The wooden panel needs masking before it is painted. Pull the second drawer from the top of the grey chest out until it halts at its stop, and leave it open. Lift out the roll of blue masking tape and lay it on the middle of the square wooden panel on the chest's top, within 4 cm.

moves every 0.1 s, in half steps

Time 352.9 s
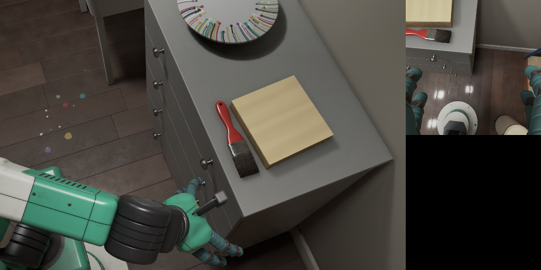C564 R528691295548584525549499413126t518426647i518574647m482574647r482426647e425640298

Rt500501500i500499500m500499500r500501500
R499508512t500512500i500488500m500488500r500512500
R497522532502500496500
R493538557505500493500t500511499i500489499m500489499r500511499
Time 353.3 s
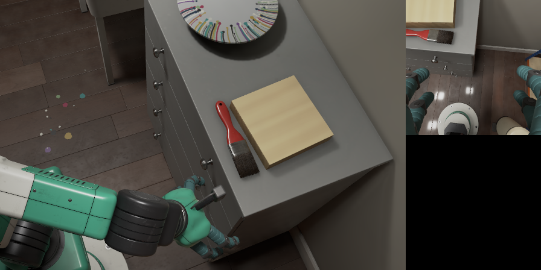C564 R528695300549583526548499413109t518437647i518563647m482563647r482438647e424640298

R491550575507500491500t500507499i500490499m500490499r500510499
R490558585507498491500t500506500i500489500m500489500r500511500
R491560591507498489500t500505500i500488500m500488500r500512500
R489562593509500489500t500506500i500488500m500488500r500512500
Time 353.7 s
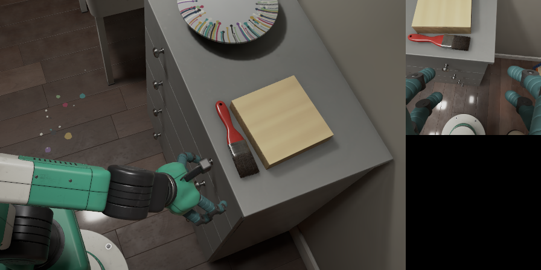C564 R526706318554578530549499413089t518445647i518550647m482550647r482450647e419640296

R489562591509500489500t500507500i500488500m500488500r500512500
R487562592509498489500t500508500i500488500m500488500r500512500
R487562592509498489500t500509500i500488500m500488500r500512500
R485562592509500491500t500509500i500489500m500489500r500511500
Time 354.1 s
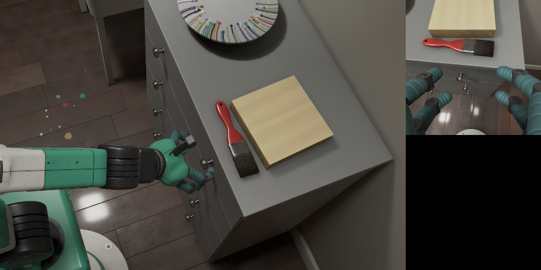C564 R524719337560572535549501413065t518455646i518536647m482536647r482464647e421640293

R483564594507500491500t500509500i500495500m500495500r500505500
R483562594507500491500t500511500i500496500m500496500r500504500
R481558592505500491500t500508500i500499500m500499500r500501500
R476558591505500493500t500511498i500481495m500481495r500519495
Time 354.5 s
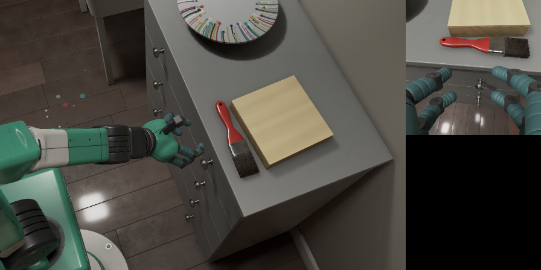C564 R520732356565567537549501413049t518466646i518531647m482531647r482469647e434640297

R474560591503502494500t500505500i500498500m500498500r500502500
R472562591503502494500t500513497i500483495m500483495r500517495
R470564587503502494500t500499501i500508502m500508502r500492502
R466566586
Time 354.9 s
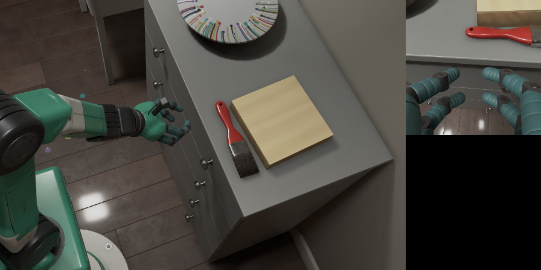C564 R514746374568563537547501412032t518474645i518522645m482522645r482478645e446642314

R466568584502500498500
R465570580502502498500
R463572580502502498500
R461574580502502498500
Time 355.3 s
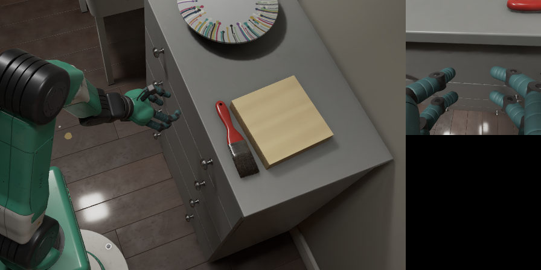C564 R507761391570562536546501411044t518470646i518530646m482530646r482470646e451651338

R461572576502502500500
R461572572502502500500
R461574572502502500500
R461578574504502500500
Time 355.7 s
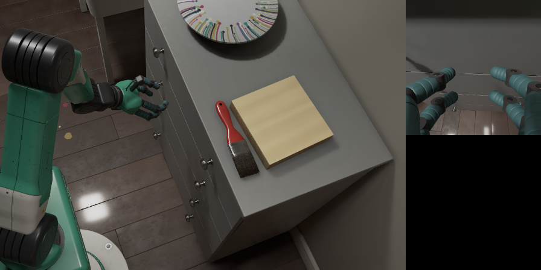C564 R499776407571561536544502410044t518470646i518530646m482530646r482470646e449664359

R461576574
R463576572504502502500
R462578570504502502500
R464580570504502502500
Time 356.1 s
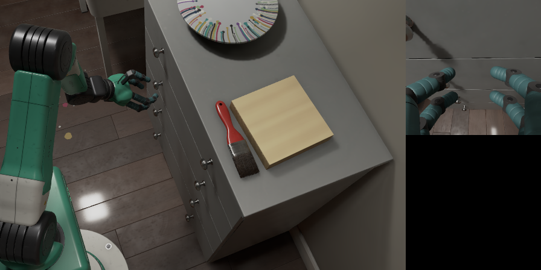C564 R491792422571560536542504409044t518470646i518530646m482530646r482470646e444680375

R464580570506502501500
R470582569506502501500
R474586569508502501500
R486584564508504501500
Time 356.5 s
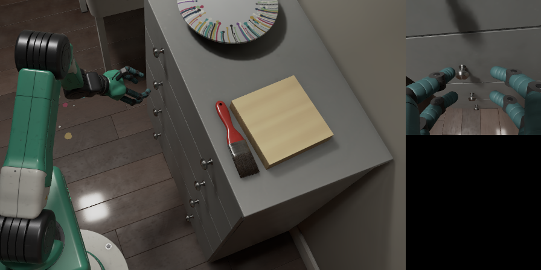C564 R485810436572559537540509409044t518470646i518530646m482530646r482470646e439699386

R499580556508504501500
R510568545506504501500
R517548529506502501500
R513528513
